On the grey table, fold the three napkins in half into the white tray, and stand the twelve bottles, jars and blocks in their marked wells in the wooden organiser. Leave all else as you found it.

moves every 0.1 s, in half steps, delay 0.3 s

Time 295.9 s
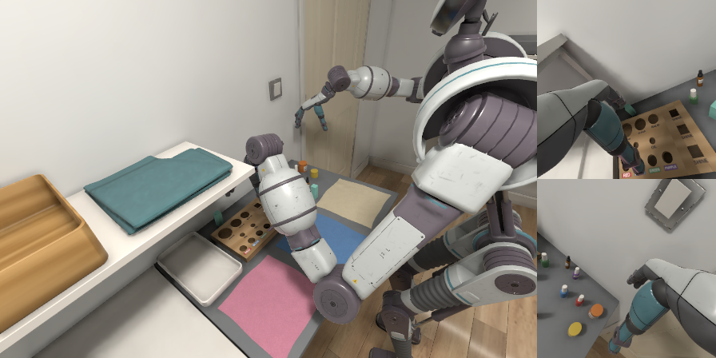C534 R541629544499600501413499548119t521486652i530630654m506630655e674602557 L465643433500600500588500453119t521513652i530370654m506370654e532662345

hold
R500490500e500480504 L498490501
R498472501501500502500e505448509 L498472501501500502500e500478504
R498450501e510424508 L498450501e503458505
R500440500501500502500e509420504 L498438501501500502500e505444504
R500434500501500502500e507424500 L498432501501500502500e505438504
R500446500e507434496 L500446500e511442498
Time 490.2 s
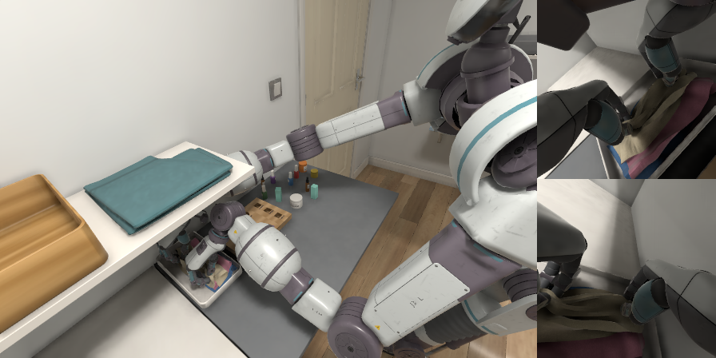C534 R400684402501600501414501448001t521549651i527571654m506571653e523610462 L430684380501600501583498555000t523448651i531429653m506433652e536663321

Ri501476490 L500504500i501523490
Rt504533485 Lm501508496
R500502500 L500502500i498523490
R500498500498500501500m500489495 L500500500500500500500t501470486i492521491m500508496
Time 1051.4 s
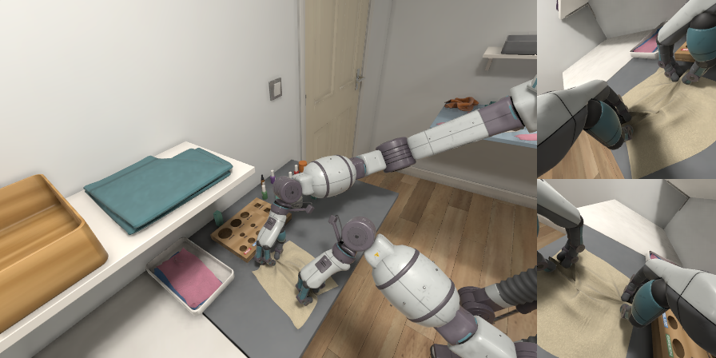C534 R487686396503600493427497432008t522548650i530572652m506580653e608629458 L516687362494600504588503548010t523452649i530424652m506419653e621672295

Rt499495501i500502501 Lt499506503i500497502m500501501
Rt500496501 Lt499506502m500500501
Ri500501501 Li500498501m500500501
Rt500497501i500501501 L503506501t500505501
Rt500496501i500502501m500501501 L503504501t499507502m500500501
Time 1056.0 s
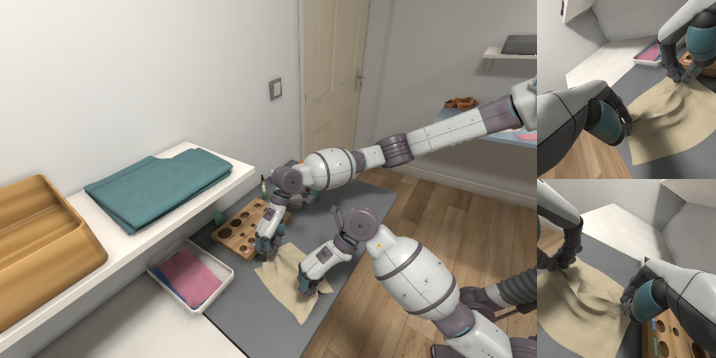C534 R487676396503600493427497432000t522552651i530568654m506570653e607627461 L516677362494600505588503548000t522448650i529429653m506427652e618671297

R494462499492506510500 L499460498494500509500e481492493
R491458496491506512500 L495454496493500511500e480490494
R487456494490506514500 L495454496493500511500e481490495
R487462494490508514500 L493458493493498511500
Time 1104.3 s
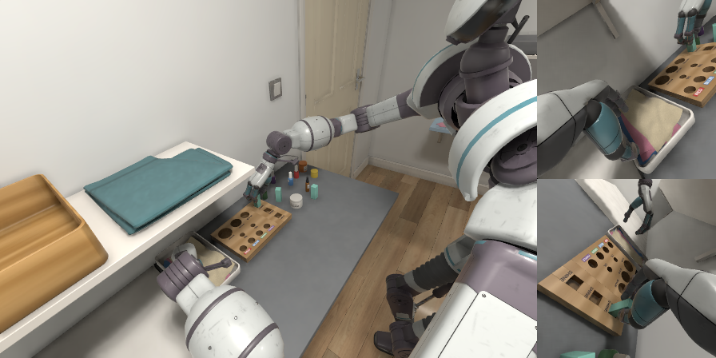C534 R471671465476596514435494424019t521537653i530575655m506577654e601620528 L425668371490598518550520416074t521490653i530395655m505395654e525633263

R500510500
R500508500
hold
hold
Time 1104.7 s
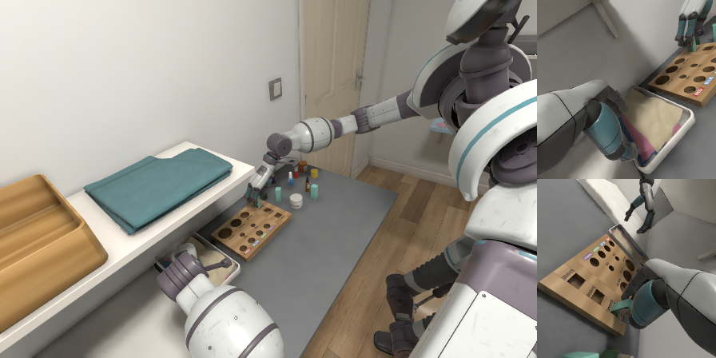C534 R471673465476596514435494424019t521537653i529576655m506577654e601621527 L426668371490598518550520416074t521490653i530395655m505395654e525633263

Rt501503499i500498499
Rt500501500i500499500
Rt500499500i500501500m500501500
hold
Rt500499500i500501500m500502500
Rt500499500i500501500
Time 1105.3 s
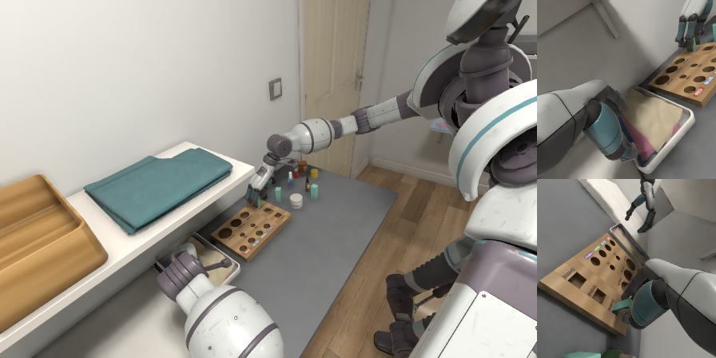C534 R471674465476596514435494424021t521536653i529577655m506578654e601621527 L426668371490598518550520416074t521490653i530395655m505395654e525633263

Rt500497500i500503500m500503500
Rt500494500i500509500m500506500
Rt500494500m500507500
Rt500497500i500505500
hold
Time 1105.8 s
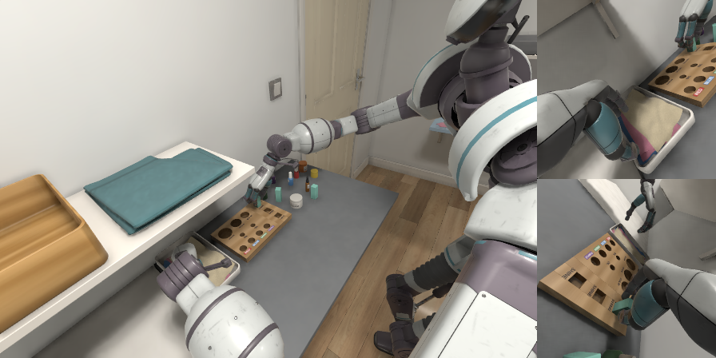C534 R471674465476596514435494424026t521534653i530579655m506580654e601621527 L425668371490598518550520416074t521490653i530395655m505395654e525633263

hold
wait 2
R500484500
R500468500i500501500m500501500
R499456503500498500500t500499500
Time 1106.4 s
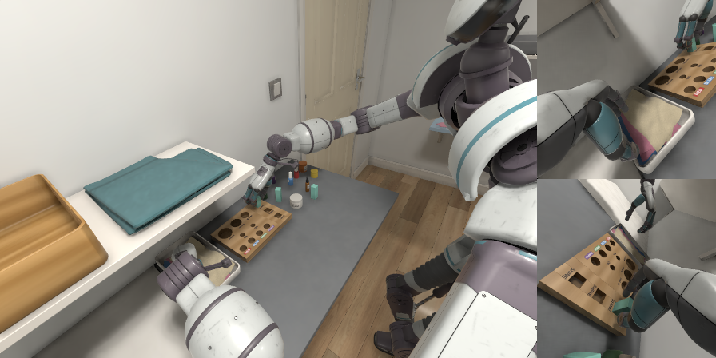C534 R471674465476596514435494424036t521530653i530586655m506586654e601621527 L425668371490598518550520416074t521490653i530395655m505395654e525633263

R504460502499494498500
R519472512498484497500i500501500m500501500
R535486523498476497500
R548492536498472497500t501499500
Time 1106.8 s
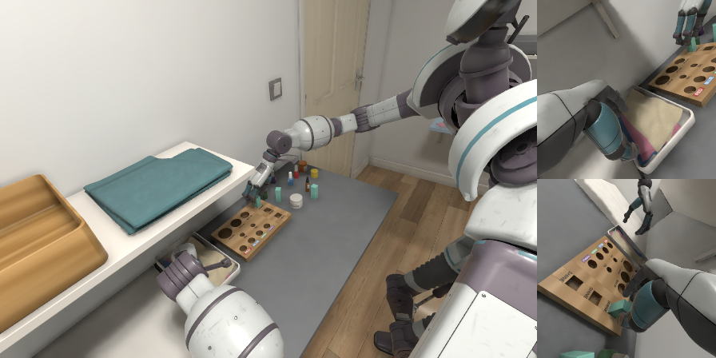C534 R471668466475596514435494424037t521529653i530587655m506587654e601619528 L425668371490598518550520416074t521490653i530395655m505395654e525633263

R557494540498470497500
R557500540498470497500
R554506535497472495500
R552512534499472494500
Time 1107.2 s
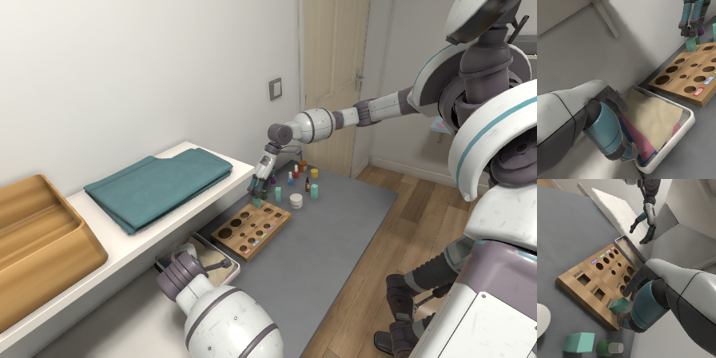C534 R479664471476597509450495414039t521528653i530588655m506588654e607611534 L425668371490598518550520416074t521490653i530395655m505395654e525633263

R549514533499472494500
R538514528500478496500
R528512518498486497500
R514508508
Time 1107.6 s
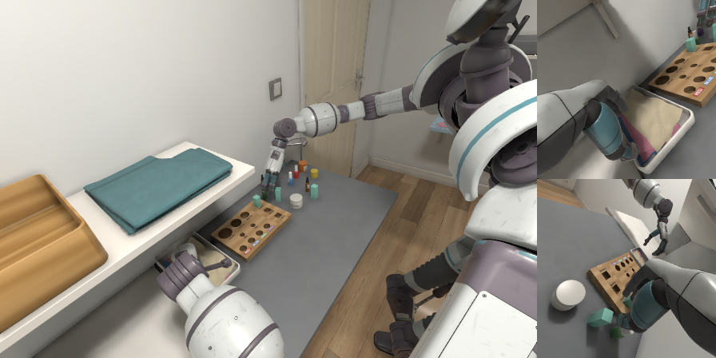C534 R489665477476597503466495406039t522528653i530588655m506588654e613608536 L426668371490598518550521416074t521490653i530395655m505395654e525633263

R504504502499498498500
hold
hold
R500506500
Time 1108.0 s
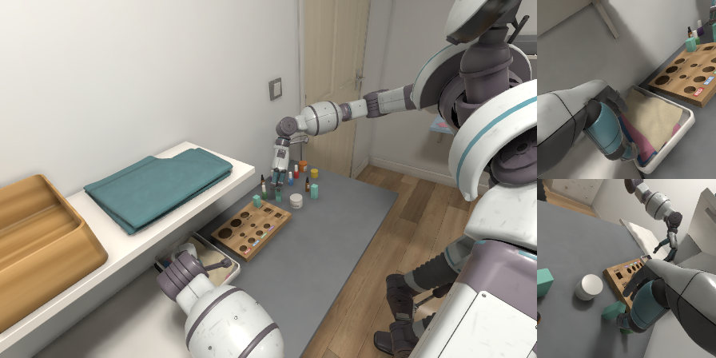C534 R495667481478598500477495403039t522528653i530588655m506588654e616607537 L426668371490598518550520416074t521490653i530395655m505395654e525633263

R501512502502500499500t500501500i500499500m500499500
R502522499e497500499
R502526499
R500528500
